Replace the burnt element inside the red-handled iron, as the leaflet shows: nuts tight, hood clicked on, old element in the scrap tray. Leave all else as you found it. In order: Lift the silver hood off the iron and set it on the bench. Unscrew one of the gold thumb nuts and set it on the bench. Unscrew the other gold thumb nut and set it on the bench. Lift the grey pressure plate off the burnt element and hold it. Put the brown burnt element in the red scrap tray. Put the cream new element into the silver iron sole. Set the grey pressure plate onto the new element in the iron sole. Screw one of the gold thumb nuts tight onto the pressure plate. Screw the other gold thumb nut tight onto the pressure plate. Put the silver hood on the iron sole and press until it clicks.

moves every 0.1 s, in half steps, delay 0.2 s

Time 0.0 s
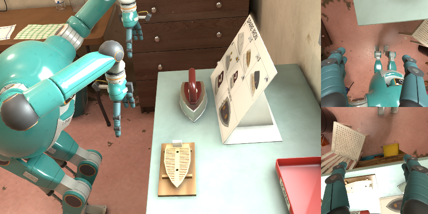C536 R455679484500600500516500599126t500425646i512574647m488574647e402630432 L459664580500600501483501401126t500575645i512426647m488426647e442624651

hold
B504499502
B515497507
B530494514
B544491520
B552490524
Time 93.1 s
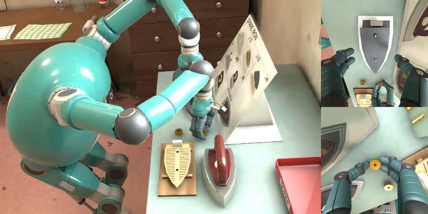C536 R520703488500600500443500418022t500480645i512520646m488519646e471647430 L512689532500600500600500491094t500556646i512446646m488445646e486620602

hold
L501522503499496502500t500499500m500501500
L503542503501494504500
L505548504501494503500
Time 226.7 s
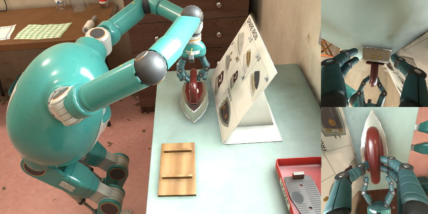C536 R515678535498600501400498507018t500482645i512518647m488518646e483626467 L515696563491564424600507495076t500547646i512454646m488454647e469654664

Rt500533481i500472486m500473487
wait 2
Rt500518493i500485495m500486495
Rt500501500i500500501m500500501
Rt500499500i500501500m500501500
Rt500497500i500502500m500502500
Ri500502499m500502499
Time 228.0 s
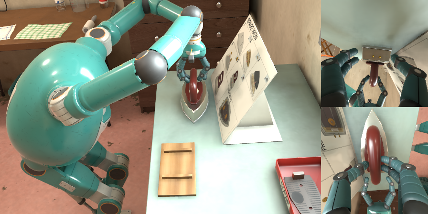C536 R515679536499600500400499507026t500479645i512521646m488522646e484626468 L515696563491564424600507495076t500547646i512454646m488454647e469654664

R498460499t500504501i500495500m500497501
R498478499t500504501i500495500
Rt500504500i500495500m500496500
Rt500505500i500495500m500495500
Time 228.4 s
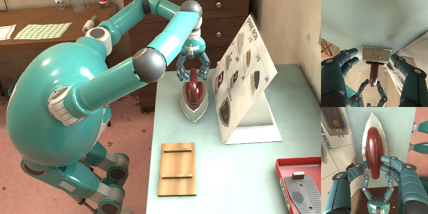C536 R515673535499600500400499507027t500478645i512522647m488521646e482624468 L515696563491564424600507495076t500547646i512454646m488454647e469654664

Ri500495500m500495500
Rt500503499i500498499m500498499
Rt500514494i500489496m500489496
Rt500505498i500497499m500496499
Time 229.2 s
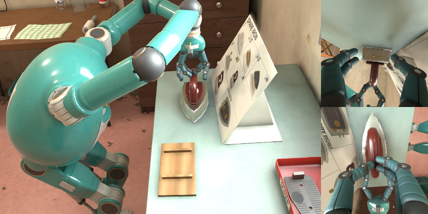C536 R514673536500600500400500507002t500491643i512511645m488510645e482624468 L515696563491564424600507495076t500547646i512454646m488454647e469654664

R503530499t500493503i500503501m500503502
R503534499i500502501
R503536499t500501500i500497499m500497499
Rt500508498i500493498m500494498
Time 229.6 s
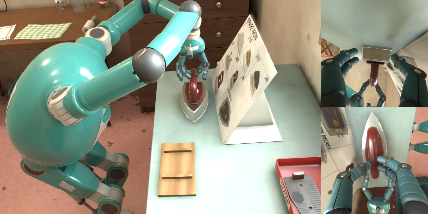C536 R514674536500600501400500507014t500484645i512515647m488515647e483625467 L514696563491564424600507495076t500547646i512454646m488454647e469654664

Rt500511496m500491497
Rt500511496i500490497m500491497
Rt500511496m500490497
Rt500512495i500489496m500489496
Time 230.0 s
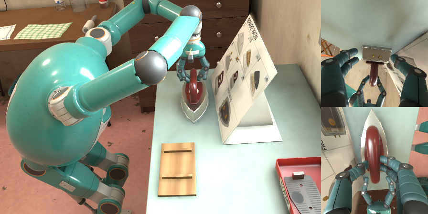C536 R514678536499600500400499507019t500481646i512517647m488517647e483626467 L515696563491564424600507495076t500547646i512454646m488454647e469654664

R500500500t500513495i500488496
R500496500
R500494500t500515495i500487496m500488496
R500492500t500516494m500487495
Ri500486495
Rt500518493i500485495m500486495
Ri500484494
Rt500519492m500485494
Rt500520492i500483494m500484494
Rt500521491i500482493m500483493
R500496500
R498500499t500522490i500481492m500482493
R498502499t500511496i500490497m500491497
R500502500t500500501i500500501m500500501e497494501
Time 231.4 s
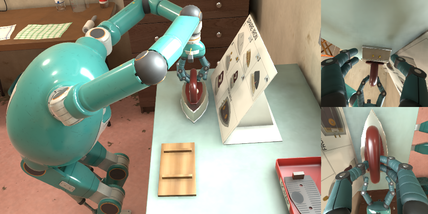C536 R514678536499600500400499507019t500481646i512517648m488517647e483626467 L515696563491564424600507495076t500547646i512454646m488454647e469654664

Rt500498500i500502500m500502500
Rt500497500i500503500m500503500
R500504500t500497499i500504499m500504499
Rt500493499i500508499m500507499
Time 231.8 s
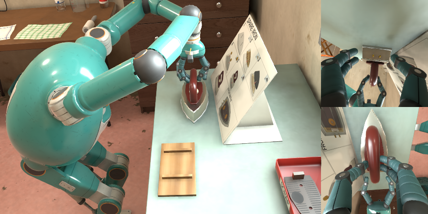C536 R514678536499600501400499507024t500478647i512519648m488519648e483625467 L515696563491564424600507495076t500547646i512454646m488454647e469654664

Rt500493499i500509499m500509499
Rm500506499
Ri500503500
Rm500501500
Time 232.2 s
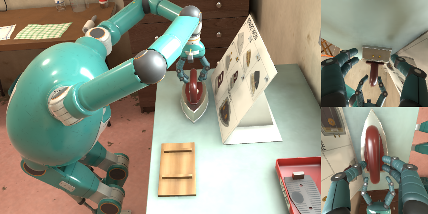C536 R514678536499600500400499507037t500472646i512526647m488526647e483625467 L515696563491564424600507495076t500547646i512454646m488454647e469654664

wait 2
R500482500t500498500i500502500m500503500 L499484508
R500462500t500496500i500504500m500504500 L501466515
R500448500t500490500i500510500m500510500 L502456520
R500440500m500508500 L501454522
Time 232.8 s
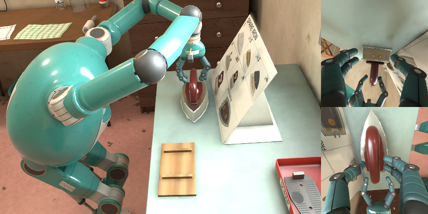C536 R514677536499600500400499507041t500470645i512528647m488528647e483625468 L515695564491564424600507494076t500547646i512454646m488454647e469653664

R500428500t500494500 L503452522
R500420500 L501452522
R499426502 L502458520
R500438500 L500464517
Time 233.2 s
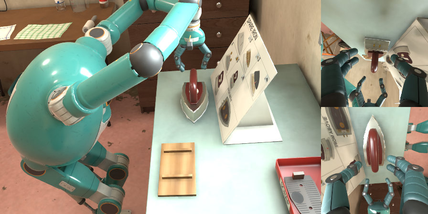C536 R514664535499600500400499507058t500461645i512537647m488537647e481620470 L515685568491564424600507495076t500547646i512454646m488454647e466650665

R500464500 L501478511
hold
R500500500
hold
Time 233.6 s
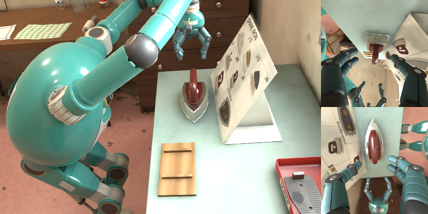C536 R514651536499600500400499507060t500461645i512538647m488538647e478616474 L515677572491564424600507495076t500547646i512454646m488454647e464648666

hold
hold
hold
hold
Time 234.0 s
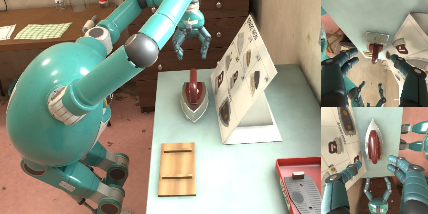C536 R514651536499600500400499507060t500461645i512538647m488538647e478616474 L515677572491564424600507495076t500547646i512454646m488454647e464648666

hold
hold
hold
hold
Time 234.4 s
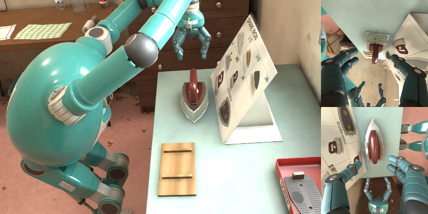C536 R514651536499600500400499507060t500461645i512538647m488538647e478616474 L515677572491564424600507495076t500547646i512454646m488454647e464648666

done
